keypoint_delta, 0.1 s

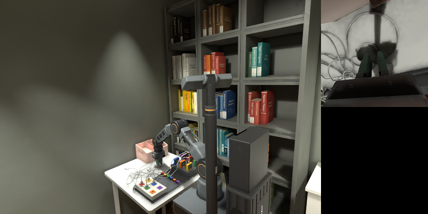R -57 731 1412, 0 100 0, 87 0 49, 18. Base. Camera 762, -1 18 98, 100 6 0

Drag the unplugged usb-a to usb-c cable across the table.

R500486500 B500500500
